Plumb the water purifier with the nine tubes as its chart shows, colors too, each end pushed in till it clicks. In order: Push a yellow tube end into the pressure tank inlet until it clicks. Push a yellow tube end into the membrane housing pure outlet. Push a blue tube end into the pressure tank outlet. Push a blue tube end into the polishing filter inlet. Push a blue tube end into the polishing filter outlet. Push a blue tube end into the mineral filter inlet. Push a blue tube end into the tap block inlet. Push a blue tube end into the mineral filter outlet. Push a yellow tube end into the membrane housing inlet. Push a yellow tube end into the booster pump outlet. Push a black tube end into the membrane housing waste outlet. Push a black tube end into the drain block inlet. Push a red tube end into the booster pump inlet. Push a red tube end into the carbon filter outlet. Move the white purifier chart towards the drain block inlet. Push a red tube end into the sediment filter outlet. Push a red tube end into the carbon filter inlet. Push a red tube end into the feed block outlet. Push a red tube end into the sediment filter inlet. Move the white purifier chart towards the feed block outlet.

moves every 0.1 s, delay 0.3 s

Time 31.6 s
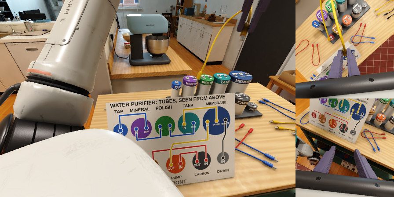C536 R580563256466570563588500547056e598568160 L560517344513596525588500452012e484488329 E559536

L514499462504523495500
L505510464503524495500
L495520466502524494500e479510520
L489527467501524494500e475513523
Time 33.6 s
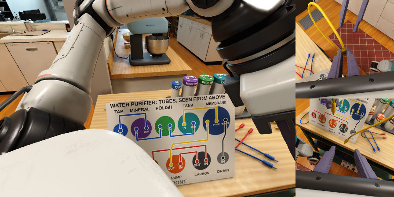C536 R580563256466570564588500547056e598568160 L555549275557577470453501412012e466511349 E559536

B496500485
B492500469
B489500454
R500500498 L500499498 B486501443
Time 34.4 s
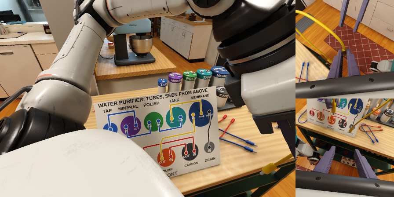C536 R580563256466570563588500547056e598568159 L556549275557577470453500412012e467511349 E559536

B487501448
B491501461
R500500501 B494500476
B499500491
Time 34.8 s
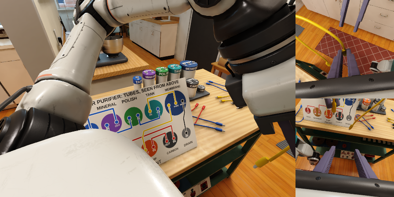C536 R580563256467569564588500547056e598568160 L556549275557577470453500412012e467511349 E559536

R500500502 L500500501 B509500499
B524500501
B538500500
B549500499
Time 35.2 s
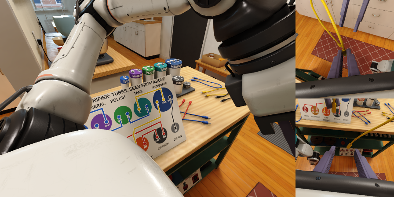C536 R580563256467569564588500547056e598568160 L556549275557577470453501412012e467511349 E559536

B555500499
B556500500
B552500500
B544500499
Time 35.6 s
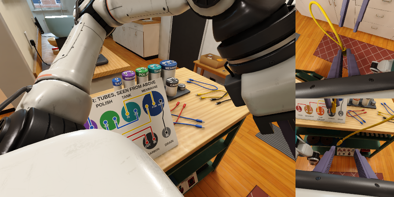C536 R580563256467570564588500547056e598568160 L556549275557577470453501412012e467511349 E559536

L499499499500500500500 B532500499
L498499499 B517500500
hold
B499500500
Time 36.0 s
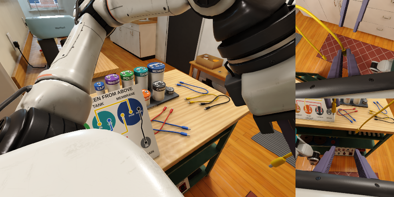C536 R580563256466570563588500547056e598568160 L556549275556577470453500412012e466511349 E559536

B500500500
B503500500
B505500500
B506500500
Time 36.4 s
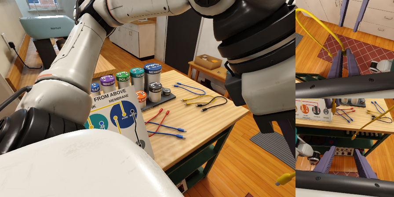C536 R580562257466570563588500547056e599568160 L556549275556577470453500412012e467511349 E559536

B506500500
B507500500
B508500500
B508500500
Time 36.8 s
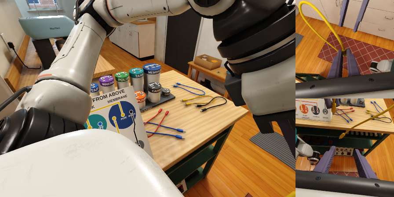C536 R580563256467570564588500547056e598568160 L556549275556577470453500412012e467511349 E559536

B509500500
B509500500
B510500500
B510500500
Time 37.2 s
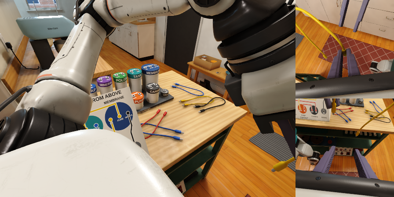C536 R580563256466570564588500547056e598568160 L556549275556577470453500412012e467511349 E559536

B510500500
B510500500
B511500499
B511500499
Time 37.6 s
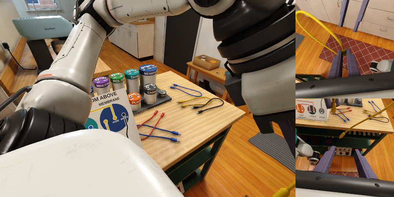C536 R580563256467570564588500547056e598568160 L556549275556577470453500412012e467511349 E559536

B510500500
B510500500
B510500500
B509500500
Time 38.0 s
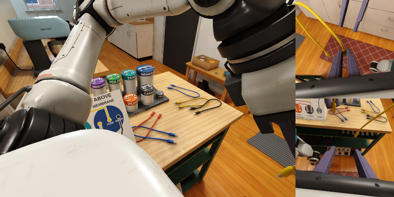C536 R580563256467570564588500547056e598568160 L556549275556577470453500412012e467511349 E559536

B508500500
B508500500
B507500500
B507500500
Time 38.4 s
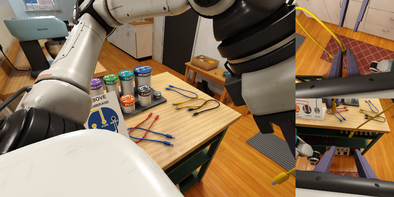C536 R580563256466570563588500547056e598568160 L556549275556577470453500412012e467511349 E559536

B506500500
B505500500
B504500500
hold
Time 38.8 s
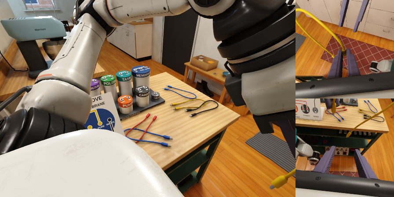C536 R580563256466570564588500547056e598568160 L556549275556577470453500412012e467511349 E559536

B502500500
hold
hold
hold
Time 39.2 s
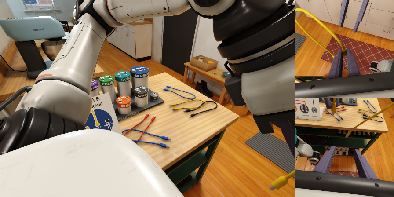C536 R580563256466570563588500547056e598568160 L556549275556577470453500412012e467511349 E559536

hold
B501500500
B502500500
B502500500
